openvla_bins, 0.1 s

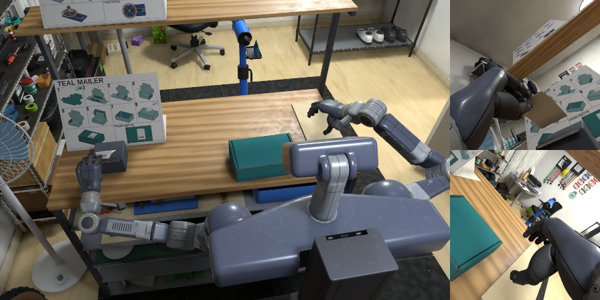R 343 -99 1283, -17 47 87, -54 -78 32, 71, tips 15 4 124, 21 90 125, 4 90 125, -13 90 121, -28 92 108. L -454 32 1254, -12 -56 82, 4 82 57, 0, tips 16 -42 124, 24 -52 125, 4 -52 125, -12 -46 120, -27 -49 109. Base. Camera 1926, -2 -71 -71

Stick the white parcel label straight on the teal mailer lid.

128 128 128 128 128 128 186 128 128 128 128 128 128 128 128 128 128 128 128 128 128 128 128 128 128 128 128 128 0 128 128 128 128 128 128 128 128 128 128 128 128 128 128 128 128 128 128
